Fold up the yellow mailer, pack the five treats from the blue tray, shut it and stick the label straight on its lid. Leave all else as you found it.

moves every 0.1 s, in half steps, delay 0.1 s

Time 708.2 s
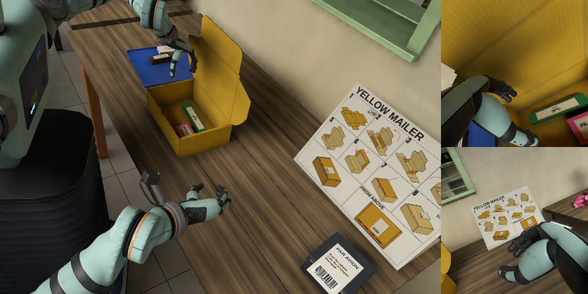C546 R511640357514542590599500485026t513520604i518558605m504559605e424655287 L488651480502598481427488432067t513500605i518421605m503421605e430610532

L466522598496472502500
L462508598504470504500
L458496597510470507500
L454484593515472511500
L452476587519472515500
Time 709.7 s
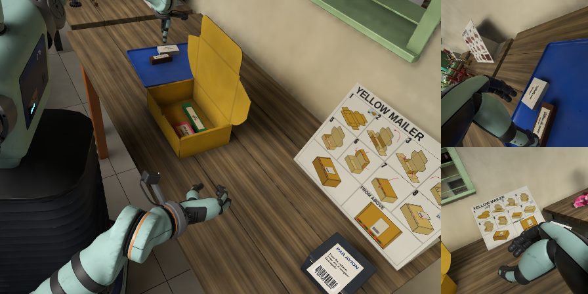C546 R511640357514543589599500485026t513520604i518558605m504559605e424655287 L467667563495600498515499401067t513500605i518421605m503421605e402595538

L506560587505466492500
L507556581505468492500
L505536546504480496500
L501512510
hold
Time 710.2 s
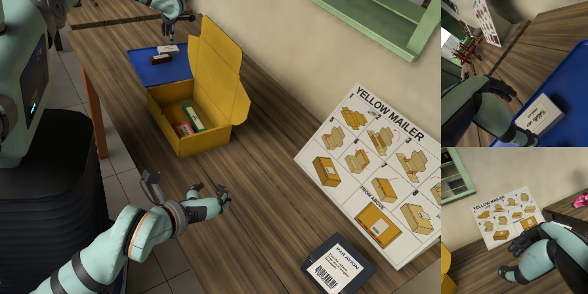C546 R511640357514543589599500485026t513520604i518558605m504559605e424655287 L468678580500600499537500407067t513500605i518421605m503421605e408609539

L498496496
L498500498t500498500i500503500m501503500
L500520498i500502500m501501500
L500540500t500492501i500505501m500503500
L500546500t500499500i500501500m500500499
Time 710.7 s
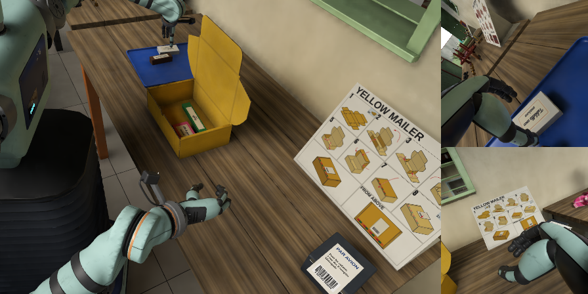C546 R511640357514543589599500485026t513520604i518558605m504559605e424655287 L468681580500600500536500407064t513499605i518423605m504422605e409610538

L498542498500498498500t500495500i500504500m500502500
L498524496t500502499i500499499m500502500
L500506494t500498500i500501500
L500504494t500501500i500499500
L498508496
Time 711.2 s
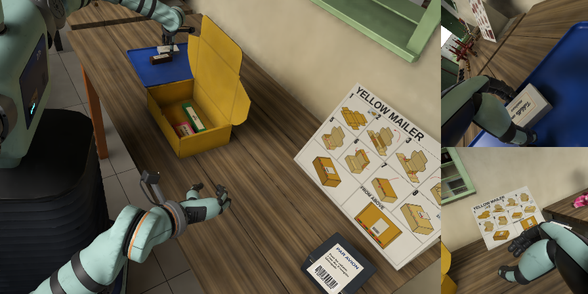C546 R511640357514543589599500485026t513520604i518558605m504559605e424655287 L468690579500600500537500407058t513495605i518425605m503425605e411616538

L498506498
hold
hold
hold
Lt500497500i500505500m500505500
hold
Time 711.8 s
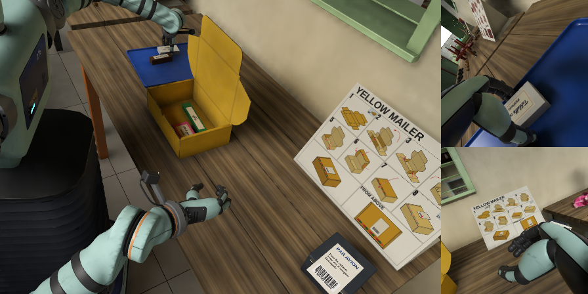C546 R511640357514543589599500485026t513520604i518558605m504559605e424655287 L468691579500600500537500407057t513495605i518425605m503426605e411617537

Lt500496500m500505500
Lt500497500i500505500m500505500
Lt500496500i500505500m500505500
Li500505500m500505500
Lt500499500i500501500m500501500
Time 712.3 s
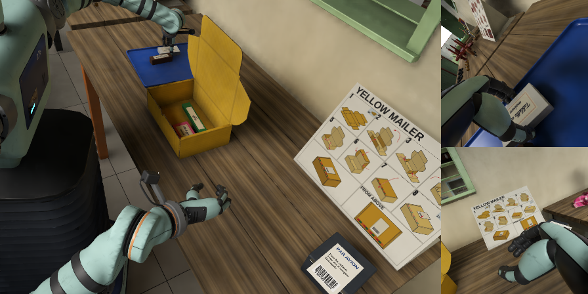C546 R511640357514543589599500485026t513520604i518558605m504559605e424655287 L468691579500600500537500407048t513493605i518432605m503432606e411617537

Lt500492499i500504499m500502499
Lt500485498i500508499m500504499
Lt500483498i500510499m500505499
L498476500t501482498i500512499m500507499
L498442498m500508499
L497422480500508500500
L497422452500520502500
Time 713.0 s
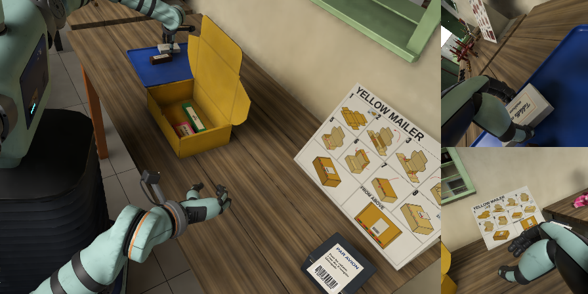C546 R511640357514543589599500485026t513520604i518558605m504559605e424655287 L469684579501600500536500407045t513491605i518433605m503433605e408610539

L498434432500528502500
L499452420502532502500
L498466414500534502500
L498474414500534502500
L500478414500534502500
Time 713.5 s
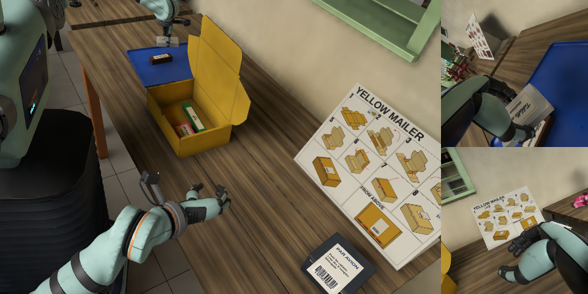C546 R511640357514542589599500485026t513520604i518558605m504559605e424655287 L468670559499600502509502400045t513491605i518433606m503433606e401596538

L502480412498534502500
L504482412498536502500
L506482412498536502500
L508482410498534502500
L512484409498534502500
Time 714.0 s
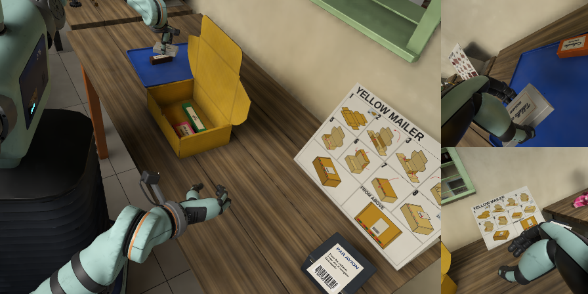C546 R511640357514542589599500485026t513520604i518558605m504559605e424655287 L470666537499600502479502402045t513491605i518433606m503433606e401593538

L518484409498536504500
L522486407498536504500
L524490405496534504500
L524492405496534504500
L522496407498534502500
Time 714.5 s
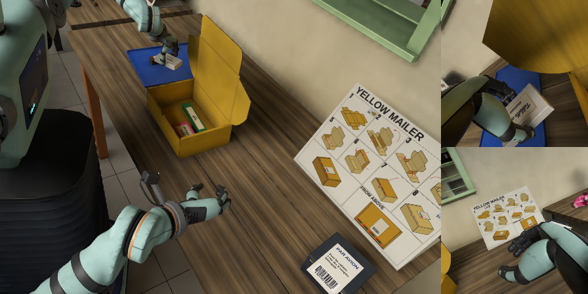C546 R511640357514543589599500485026t513520604i518558605m504559605e424655287 L476663509496600502445499416045t513491605i518433606m503433606e411606538

L520500407498534500500
L516504407498536498500
L510508410498536496500
L506512412496534496500
L504516412494534494500
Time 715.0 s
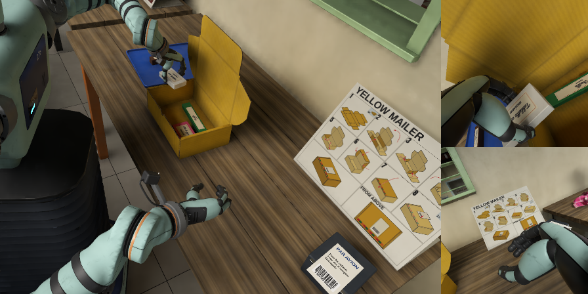C546 R511640357514543589599500485026t513520604i518558605m504559605e424655287 L481665484497600502420499439045t513491605i518433606m503433606e426620533

L502512432496526496500
L500504470498512498500
L498498494
hold
hold
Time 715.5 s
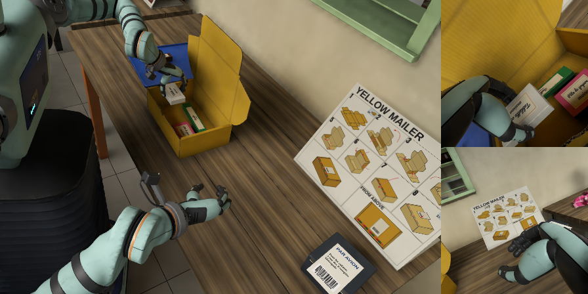C546 R511640357514542589599500485026t513520604i518558605m504559605e424655287 L482667473500600500412500452045t513491605i518433606m503433606e430625529

hold
hold
L496498502
hold
Lt502482497i499511498
hold
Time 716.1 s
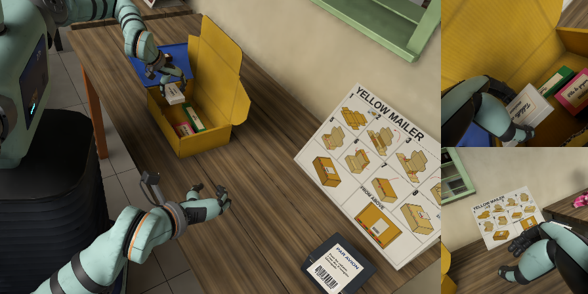C546 R511640357514542590599500485026t513520604i518558605m504559605e424655287 L482667473500600500412500452045t513491605i518433605m503433606e430625530

hold
L500538502
L502578504
L502592504
L500588500
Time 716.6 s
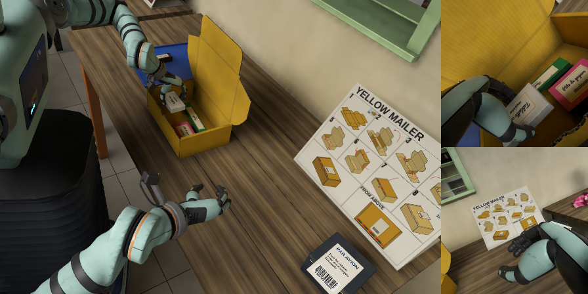C546 R511640357514542589599500485026t513520604i518558605m504559605e424655287 L483678473500600500412500452045t514491604i517433605m503433606e427631529

L498564500
L496538500
L496516500
hold
L498498500
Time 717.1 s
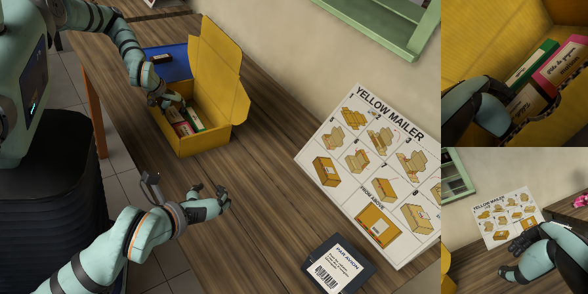C546 R511640357514542589599500485026t513520604i518558605m504559605e424655287 L482691473500600500412500452045t514491604i517433605m503433606e424640527

hold
Lt500482498
Le483532491
Le461566477
L498498500e452582465
Le449586453
Le450584443
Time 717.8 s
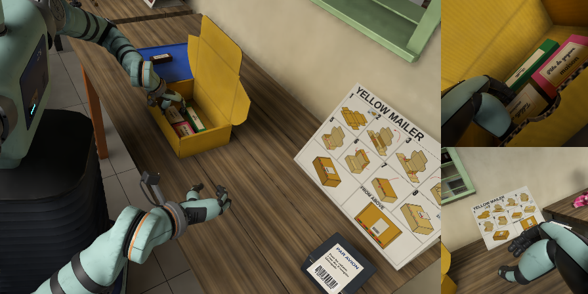C546 R511640357514542590599500485026t513520604i518558605m504559605e424655287 L483691473500600500412500452045t513491605i517434605m503433606e414656520

Le450580433
Le455574423
Le468552440
hold
hold
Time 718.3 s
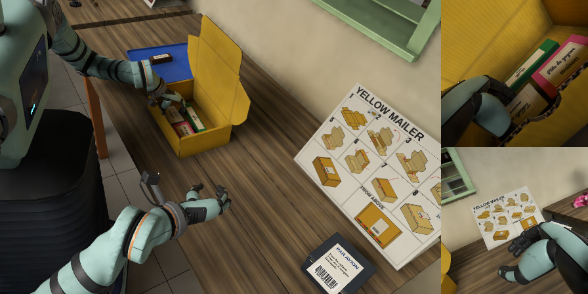C546 R511640357514542590599500485026t513520604i518558605m504559605e424655287 L483691473500600500412500452045t513491605i517434605m503433606e405671505

hold
Lt500491499i500505499m500503499
L498496502t500499500i500500501m500501500
L498494502t500501500i500499500m500499500
L500486502t500502500i500499500m500498500
L500456504498500500500t500502500i500498500m500498500
